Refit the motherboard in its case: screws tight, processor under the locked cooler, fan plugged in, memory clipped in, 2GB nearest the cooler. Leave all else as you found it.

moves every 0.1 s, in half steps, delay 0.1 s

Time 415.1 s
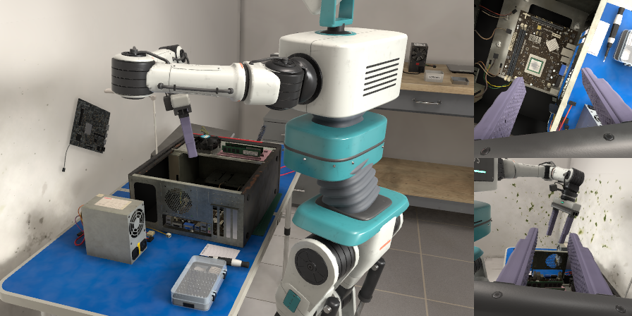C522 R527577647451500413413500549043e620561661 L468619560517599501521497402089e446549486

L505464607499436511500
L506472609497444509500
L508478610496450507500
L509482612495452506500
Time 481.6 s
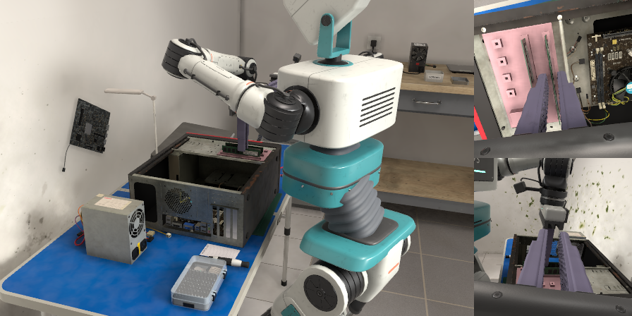C522 R527596647451500413413500549016e619577662 L505635603500600499466499406014e464552542

L498500501500500500486
hold
L500500500
hold
hold
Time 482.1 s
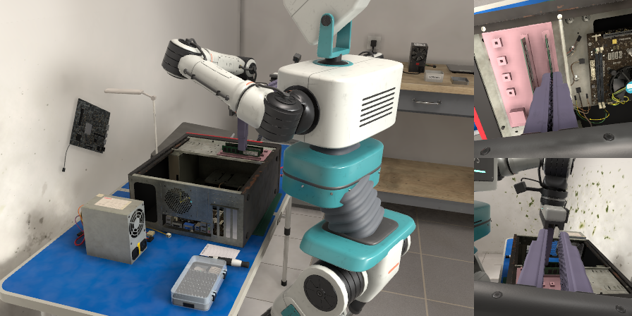C522 R527596647451500413413500549016e619577662 L504635603500600499466499406002e464552542

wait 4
L500496500
L500492500
L500484500
L499476498
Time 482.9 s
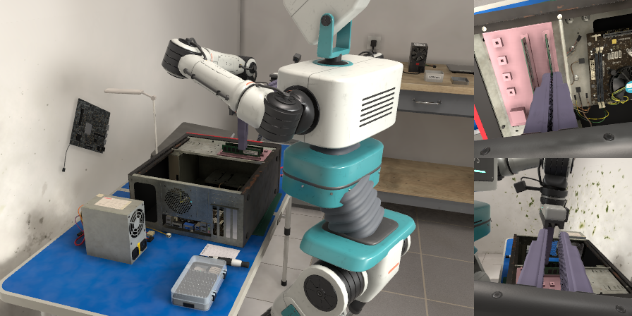C522 R527596647451500413413500549016e619577662 L504635603500600499466499406002e464551542

L493458490
L482446474
L458466444
L436498419e452494412
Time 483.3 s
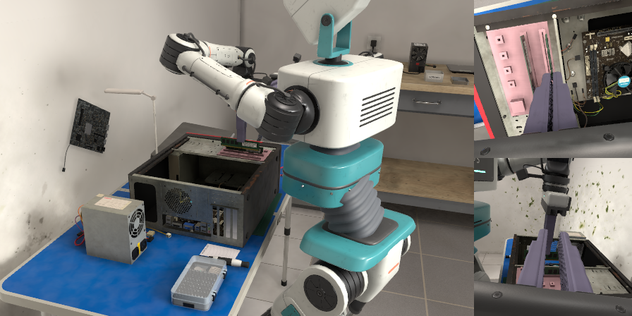C522 R527596647451500413413500549016e619577662 L502626601500600500466500406002e463547538

L424540427501498504500e457510419
L422572448502498506500
L429594465500500506500
L440602474500500506500
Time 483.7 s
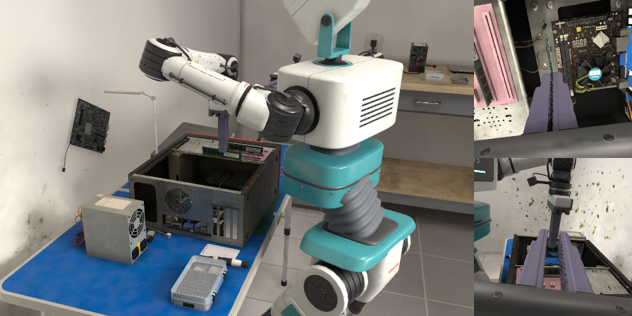C522 R527596647451500413413500549016e619577662 L487633586498600501467501406002e453550521

L461608482
L481608491e493548511
L493590496
L498566501
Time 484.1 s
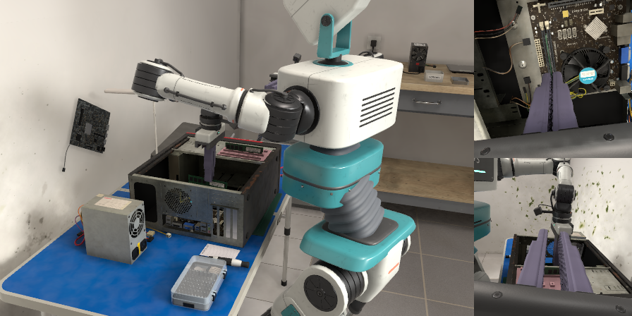C522 R527596647450500413413500550016e619577662 L478657582496600501467499406002e450562519

L500548500
L500534500
L500516500
hold
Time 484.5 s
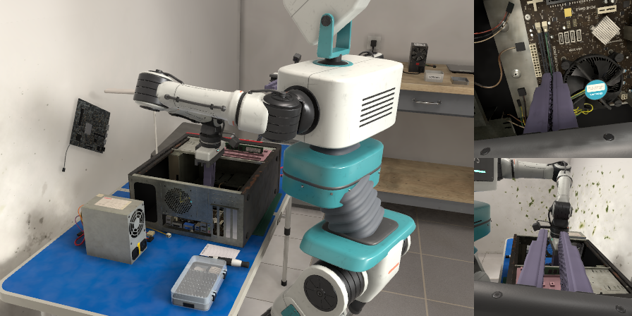C522 R527596647450500413413500550016e619577662 L477669582495600501466500406002e450568522

hold
hold
L501504502501500502500
L501506504
